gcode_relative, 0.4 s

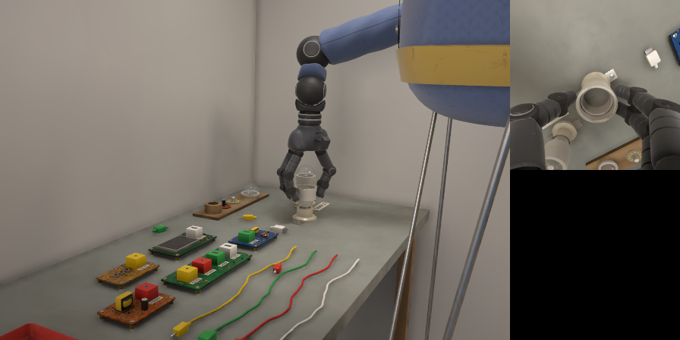R 440 -741 78, 0 0 -100, 73 68 0, 58, tips 0 -41 177, 15 39 178, -15 40 178. Base. Camera 137 569 408, 32 -93 -20, -94 -33 2

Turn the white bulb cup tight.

G91 G1 X1.7 Y-0.1 Z-0.6 A0.0 B0.2 C42.8 S58.7
